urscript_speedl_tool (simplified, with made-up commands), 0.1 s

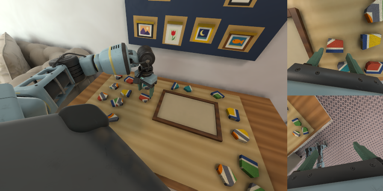R 489 145 -209, 0 100 0, 73 0 -68, 110. L 11 423 446, 1 100 1, -74 0 67, 71. Base. Head 43 46. Camera 478, 0 71 70, 100 0 0

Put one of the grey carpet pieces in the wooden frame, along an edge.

right: speedl(in_tool([0.000, 0.000, 0.000, 0.00, 0.00, 0.00]), a=5)
right: rq_move(0)
left: speedl(in_tool([0.001, 0.003, 0.069, 0.00, 0.00, 0.00]), a=5)
left: rq_move(90)
set_base([0.000, 0.000, 0.00])
set_head([0.00, 0.00])
